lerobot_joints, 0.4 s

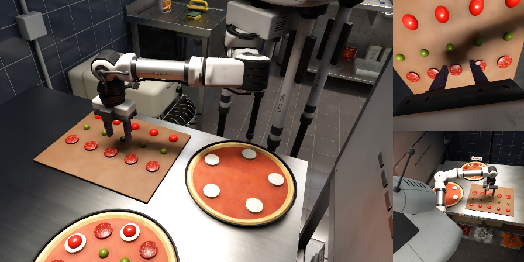R joints -50 108 89 96 72 89 104, 761 8 64, 0 1 -100, -51 86 0, 51. Torso joints 594. Base. Camera 1020 640 614, -52 -58 -63, -76 64 4
{"j1.pos": -50.4, "j2.pos": 108.0, "j3.pos": 89.4, "j4.pos": 96.3, "j5.pos": 72.5, "j6.pos": 88.7, "j7.pos": 103.5, "grip.pos": 47, "t1.pos": 594.2, "forward.pos": 0.0, "left.pos": 0.0, "turn_left.pos": 0.0}

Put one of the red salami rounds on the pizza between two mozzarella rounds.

{"j1.pos": -33.1, "j2.pos": 106.0, "j3.pos": 92.9, "j4.pos": 79.1, "j5.pos": 74.0, "j6.pos": 89.7, "j7.pos": 103.8, "grip.pos": 47, "t1.pos": 594.2, "forward.pos": -0.1, "left.pos": 0.0, "turn_left.pos": 0.0}
